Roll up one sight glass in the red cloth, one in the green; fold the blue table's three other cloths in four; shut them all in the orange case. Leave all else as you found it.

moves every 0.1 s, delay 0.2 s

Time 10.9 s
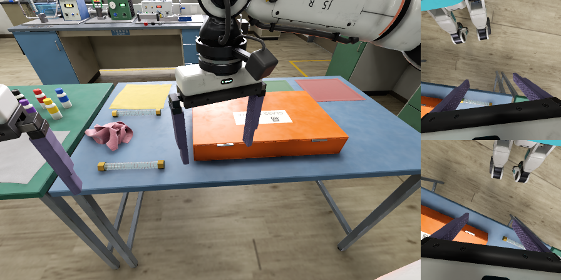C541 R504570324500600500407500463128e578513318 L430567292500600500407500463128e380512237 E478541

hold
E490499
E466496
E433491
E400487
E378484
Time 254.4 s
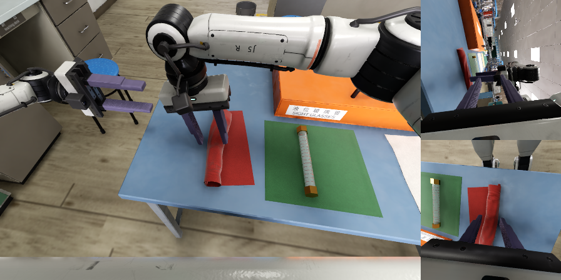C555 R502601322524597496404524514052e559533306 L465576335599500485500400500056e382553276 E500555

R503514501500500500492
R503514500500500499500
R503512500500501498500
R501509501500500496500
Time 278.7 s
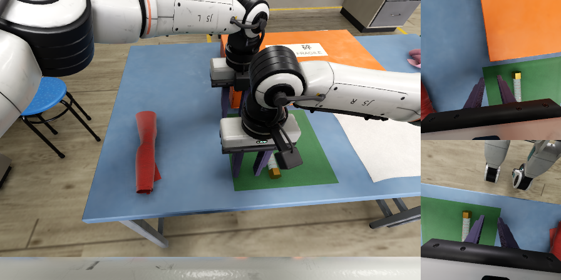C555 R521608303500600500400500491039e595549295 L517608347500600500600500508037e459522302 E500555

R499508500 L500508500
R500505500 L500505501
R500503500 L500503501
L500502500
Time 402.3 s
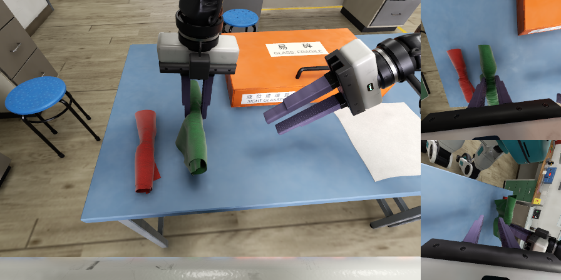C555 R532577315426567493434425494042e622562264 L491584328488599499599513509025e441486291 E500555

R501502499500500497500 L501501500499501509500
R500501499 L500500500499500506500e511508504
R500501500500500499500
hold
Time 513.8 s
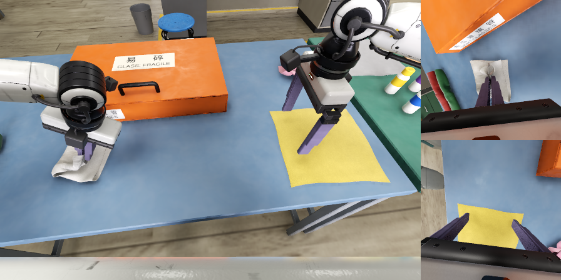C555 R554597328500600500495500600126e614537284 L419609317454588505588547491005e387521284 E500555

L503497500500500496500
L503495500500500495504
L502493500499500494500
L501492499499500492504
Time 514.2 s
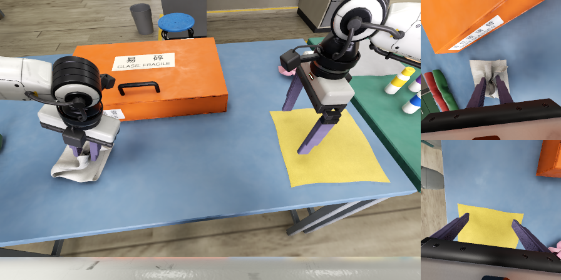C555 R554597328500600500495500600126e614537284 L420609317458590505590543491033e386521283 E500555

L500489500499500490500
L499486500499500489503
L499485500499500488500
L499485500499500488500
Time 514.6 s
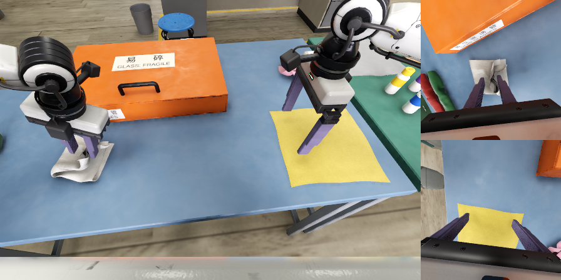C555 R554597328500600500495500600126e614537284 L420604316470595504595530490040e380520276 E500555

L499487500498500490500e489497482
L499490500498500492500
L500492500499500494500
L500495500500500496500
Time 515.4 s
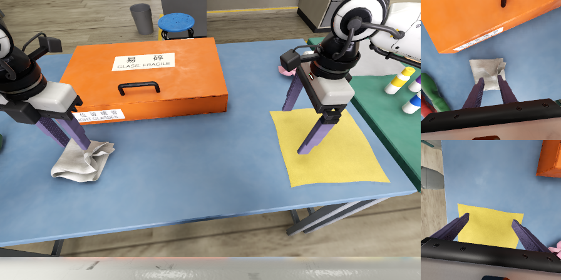C555 R554597328500600500495500600126e614537284 L420596316491600502599509490040e372520264 E500555

R500501500
R501503500
R503506500
R505510500
R507515499
R509519499
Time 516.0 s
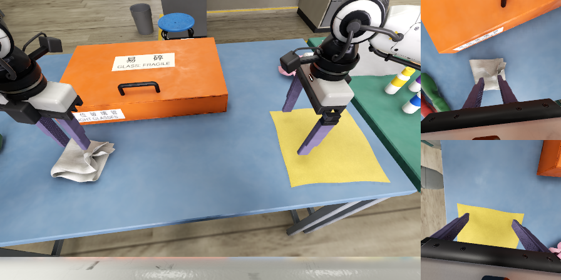C555 R554598328500600500495500600126e614537284 L420596316491600502599509490040e372520264 E500555

R509520499
R508518500
R505515500
R503511500
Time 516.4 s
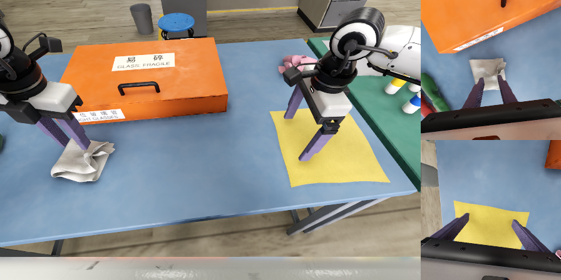C555 R558606328500600500495500600126e616540281 L420596316491600502599509490040e372520264 E500555

R501508500
R501506500
R501505500
R500503500
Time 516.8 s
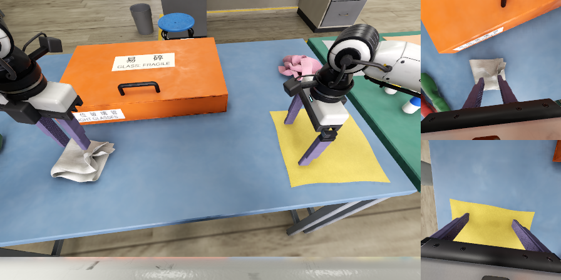C555 R559611328500600500495500600126e617543280 L420596316491600502599509490040e372520264 E500555

R500502500
hold
hold
hold
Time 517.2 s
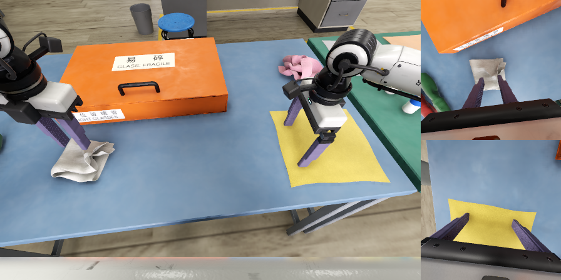C555 R559613328500600500495500600126e617543280 L420596316491600502599509490040e372520264 E500555

hold
R500502500
R500503500
R500503500
R496504499
R490503498
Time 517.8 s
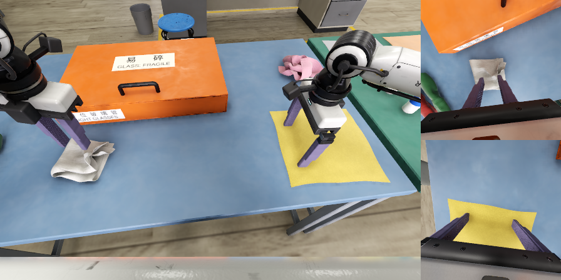C555 R559613328500600500495500600126e617543280 L420596316491600502599509490040e372520264 E500555

R481503496
R473503494
R468502493499499500500
R467502494
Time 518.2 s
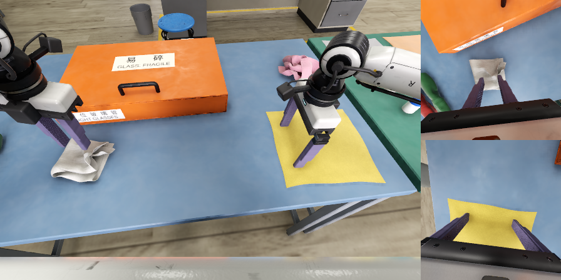C555 R555613328500600500495500600126e615544282 L420596316491600502599509490040e372520264 E500555

R468502494500499500500
R468502493
R467502493499499501500
R467502494
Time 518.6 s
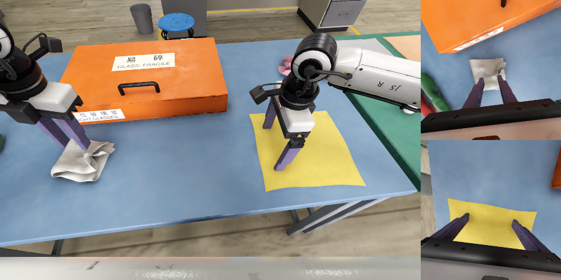C555 R540613325500600500494500600126e605546290 L420596316491600502599509490040e372520264 E500555

R467502493500499500500
R467502493
R467502494499499500500
R467502494
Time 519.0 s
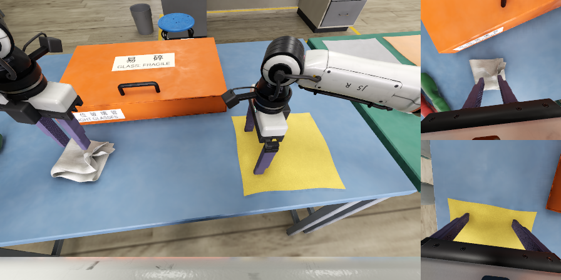C555 R528613323500600500493500600126e598547295 L420596316491600502599510490040e372520264 E500555

R468502493500499500500
R468502493
R467502494499499501500
R467502494499498501500
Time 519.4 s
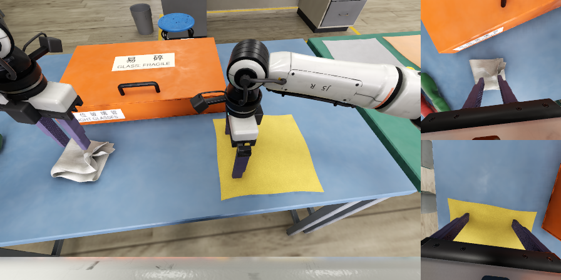C555 R514613320500600500492500600126e586548300 L420596316491600502599510490040e372520264 E500555

R467502493
R467502493500499500500
R467502493
R468502494499499500500
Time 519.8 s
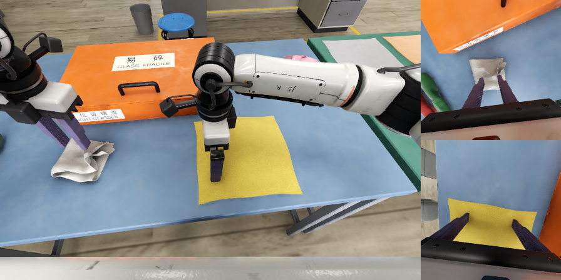C555 R500613318500600500490500599126e574548303 L420596316491600502599510490040e372520264 E500555

R468502494
R467502493500499500500
R471502494
R477502495
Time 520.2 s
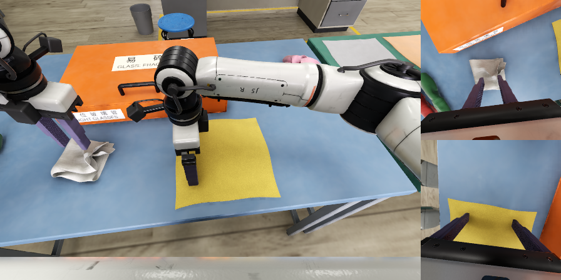C555 R486613315500600500489500599126e560548304 L420596316491600502599510490040e372520264 E500555

R486502497499499501500
R494502498
R498502499
hold
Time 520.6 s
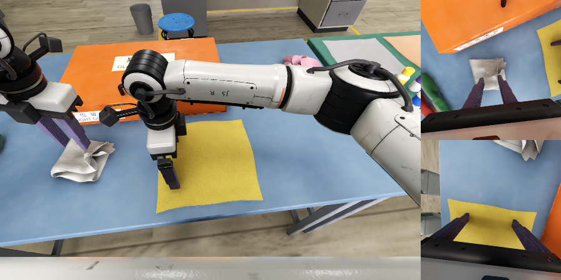C555 R477613313500600500488500599126e551548304 L420596316491600502599510490040e372520264 E500555

hold
R500500499 L497501500499500501476
R500497499500500500490 L495503499499500503468
R501492499500500500490 L492505498498500505500
R504487499500500500484 L489507496498500506460
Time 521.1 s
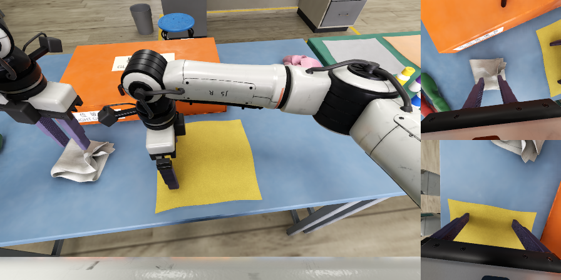C555 R476613313500600500488500599126e551548303 L419597316490599501599510490040e372520264 E500555

R509483499 L487511496498500505500
R513482497500500499472 L488514495498500505500
R518484495 L490515495
R523486494499500500482 L494515496
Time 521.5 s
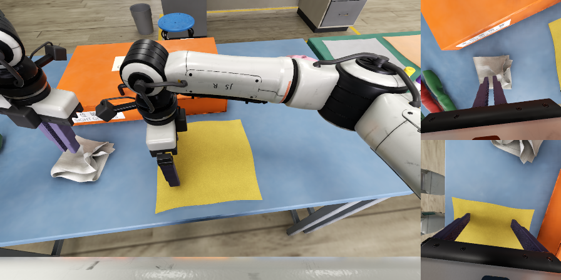C555 R479607313500600500488500599115e554544304 L414601315482598498598518489000e373521266 E500555

R526489493 L497515497
R528491492500500500494 L500514497
R529494492500500499500 L502511498
R527496491499500499493 L506509499
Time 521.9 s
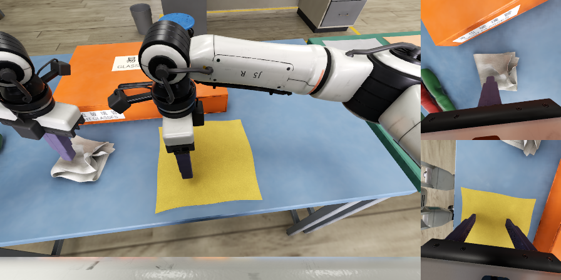C555 R487602310499600500488500599088e562543305 L412606313480598497597520489000e372523265 E500555

R523498492 L509506500
R520499493500500500494 L511503499
R519500494 L513501499
R518500494500500499495 L513501499
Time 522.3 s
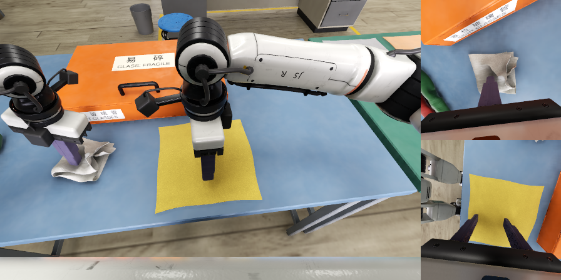C555 R500599306500600500488500599069e575543303 L415611313480598497597520489000e374524268 E500555

R516500494 L513501499
R515500495499500500494 L513501498e508494510
R514501495 L513500498e508495510
R513501494500500500494 L514500499
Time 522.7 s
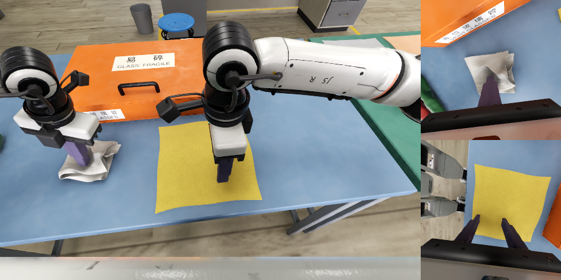C555 R507599304500600500488500599058e583543302 L420611312480598497597520489000e376523272 E500555

R512501495 L513501498
R512501495500500499497 L513501498500500500510
R512500495 L513499498500500500507
R512500495 L514498498500501499513
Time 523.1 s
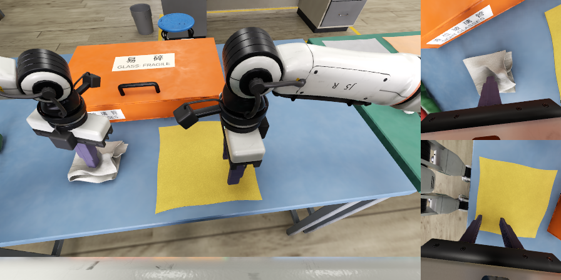C555 R512600302500600500488500599052e587543300 L425611311480598497597520489000e379523275 E500555

R511501495 L514494497500504496500
R510502496500500500495 L514490496500507494520
R509502496 L514485495500510492500
R509502496 L515483494500511491500
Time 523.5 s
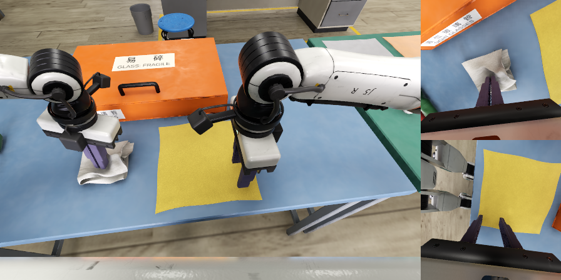C555 R518600299500600500488500599044e593544298 L432610310483599498598516485010e380522276 E500555

R508502496 L514483494500511491500
R507502497 L512485495500510492500
R504502497 L508489497499507494500
R502501498 L505493498499504496500
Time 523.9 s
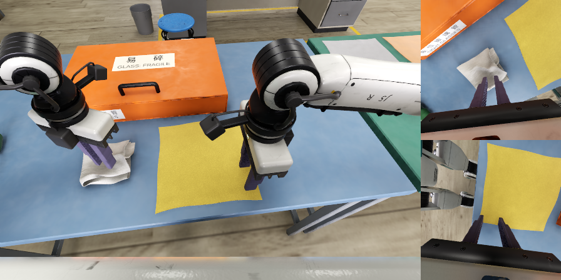C555 R521601298500600500488500599044e596544296 L438603308494600500596506471020e377521272 E500555

L502497499
R501500500
hold
hold
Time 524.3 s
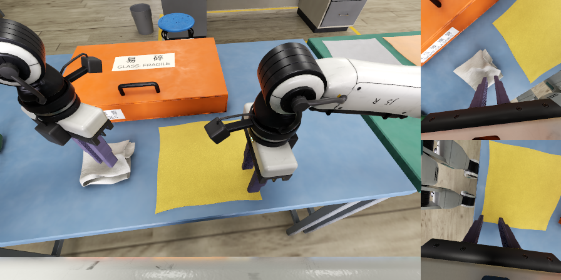C555 R523602297500600500487500599044e597544295 L440600307501600500593499464020e375521270 E500555

L502500499500502500503
R500501500 L504500498500505500506
L507500496500508500500
R501502500 L510501495500511500504
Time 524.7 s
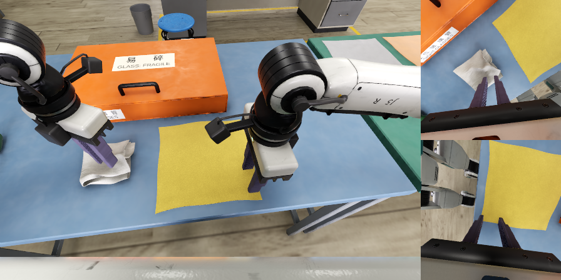C555 R523602297500600500488500599044e597544295 L440600307501600500593499464020e376521270 E500555

R501502499 L514501493500514500500
R501503499 L516501492500517500503e508495510
R501503499 L516501491500518500500
R502502499 L516501491500517500503
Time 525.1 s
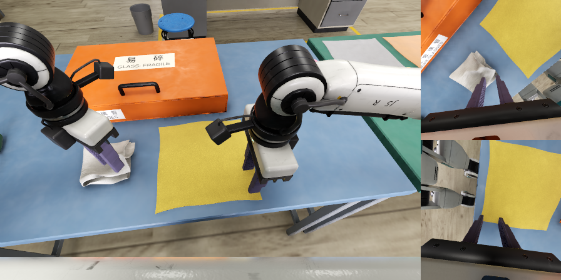C555 R523602297500600500488500599044e597545295 L445600304500600500586500449029e377521273 E500555

R501502499 L516501491500517500500
R501503499 L517500492500517500500
R501503499 L517500492500517500500
R501503499 L516501491500517500505
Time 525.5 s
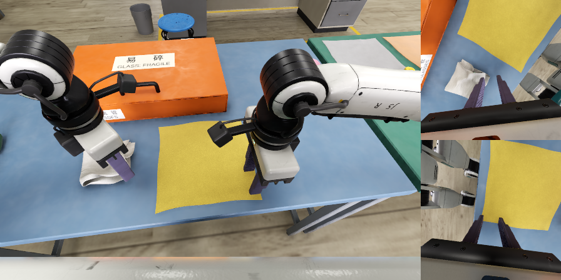C555 R524603296500600500488500599044e598545295 L452600301500600500570500428035e382519278 E500555

R501503499 L516501491500517500500
R502502499 L516501492500518500503
R502502499 L516501492500518500500e512496511
R501503499499501501500 L516501491500517499500e514495510
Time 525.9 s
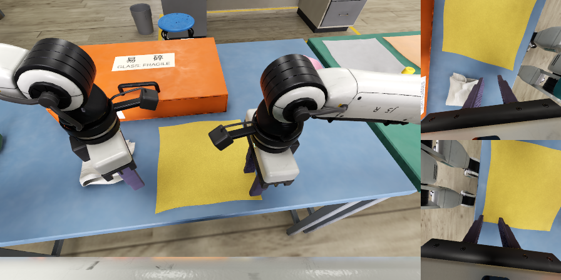C555 R524605296500600500487500599044e599546294 L460601296499600500545500411043e388518285 E500555

R501503499 L516502491499515499500
R501503500500500500500 L515504492499514500500
R501505500 L513509492500511500500
R500506499 L511513492500507500500
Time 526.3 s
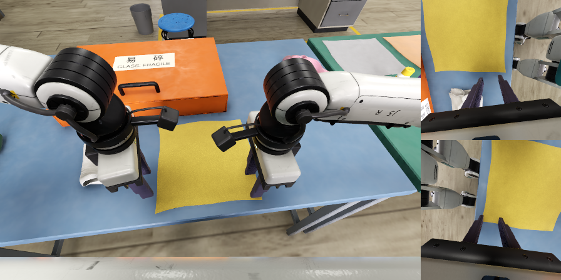C555 R525606295499600499488501599044e600547293 L466601293500600500525500403043e393517288 E500555

R500506499 L508514494500504500500
R500506499 L506514495
R500505500 L504511496
R500503500 L502507497
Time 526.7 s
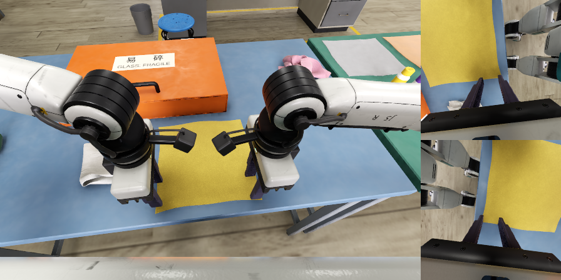C555 R525608295500600500488500599044e600548293 L471606290499600500512500401043e399519293 E500555

L501504499
L501501500
R500500500
hold
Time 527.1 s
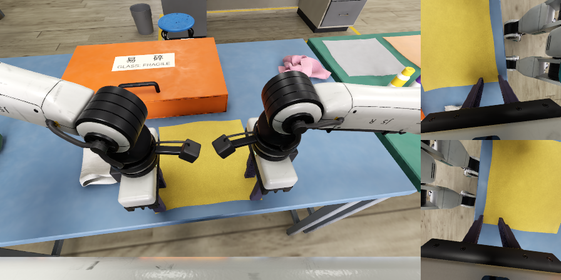C555 R525609295500600500488500599044e600548293 L472610288499600500512500401043e400522294 E500555

hold
R500501500 L500501500
hold
R500502500 L500502500
R500503500 L500503500
R500505500 L500505500
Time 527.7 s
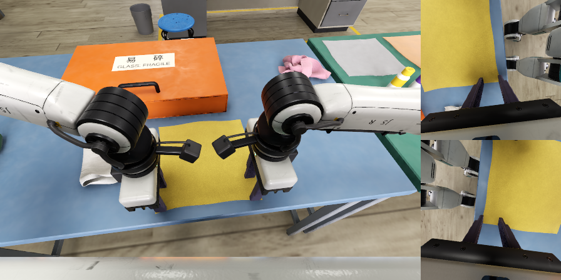C555 R525610295500600499488500599044e600549293 L472610289499600500512500401043e400522294 E500555

R500505500 L500505500
R500505500 L500505500
R500504500 L500504500
R500503500
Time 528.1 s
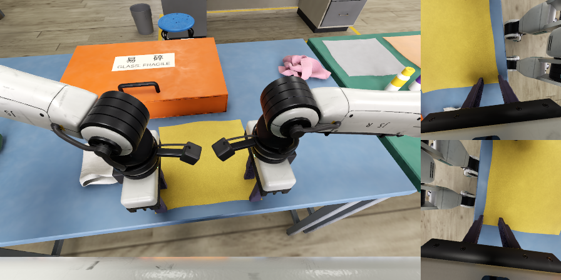C555 R525612295500600499488500599044e600550293 L472611289500600500512500401043e401523294 E500555

L499501500
R500501500 L499501500501500499500
hold
L500500500500500500500
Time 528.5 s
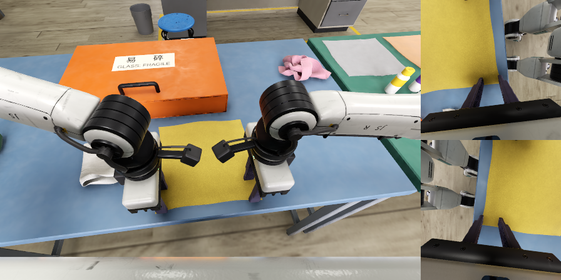C555 R525613295500600500488500599044e600550292 L472613289499600500512500401043e401523295 E500555

hold
hold
hold
R500501500 L500501501
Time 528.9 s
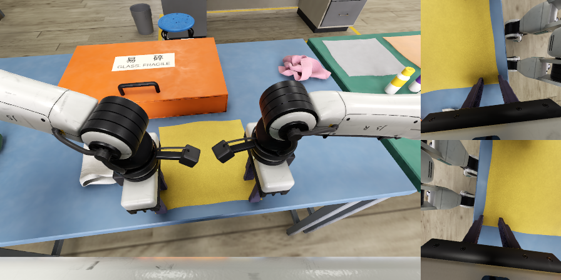C555 R525613295500600500488500599044e600550292 L472613288500600500512500401043e400524294 E500555

R500503500 L500503501
R500504500 L500504500
R500505500 L500505500
hold
R500504500 L500504500
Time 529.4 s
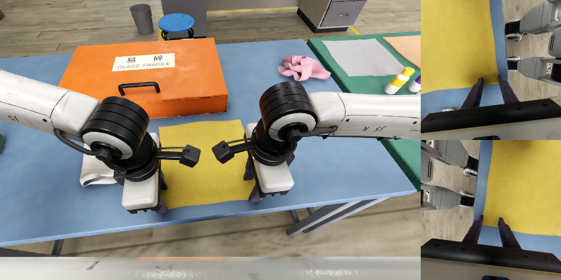C555 R525613295500600500488500599044e600550292 L472613289500600500512500401043e400524295 E500555

hold
R500503500500500500490 L500503500500500500492
R500503500500500500490
R500503500500500500490
hold
R500504500500500500504
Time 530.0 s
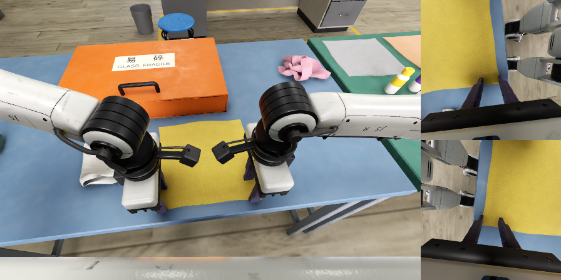C555 R525613295500600500488500599038e600550292 L472613289500600500512500401043e400524295 E500555

hold
hold
L500503500
R501503500499500500490 L500503500500500500494
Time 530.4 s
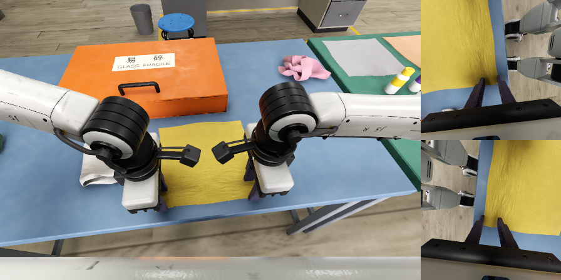C555 R525613295500600501488499599038e600550293 L472613289500600500512500401035e400524295 E500555

R501503500499500500490
R500504500500500500490 L500504500
hold
hold
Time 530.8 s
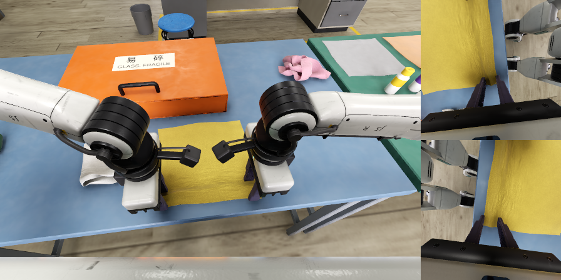C555 R525613296500600500488500599038e600550292 L472613289500600500512500401030e400524295 E500555

R501503500500500500503
R501504500500500500495 L500503500500500500493
R500504500499500500490
R500504500499500499490
